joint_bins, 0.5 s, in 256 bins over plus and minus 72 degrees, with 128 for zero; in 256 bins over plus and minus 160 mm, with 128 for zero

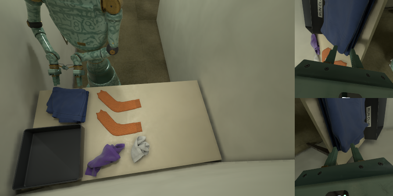R joints -6 33 -39 103 -9 -44 -23, 384 -196 90, 75 13 -65, 64 12 76, 41. L joints 17 1 -77 78 -6 -96 32, 360 -18 90, 76 14 -64, -63 -11 -77, 40. Torso joints 515. Base. Camera 908 497 1186, -43 4 -90, -12 99 10

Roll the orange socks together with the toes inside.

140 125 128 139 169 90 123 109 126 133 145 150 150 118 113 108 128 128 128 128
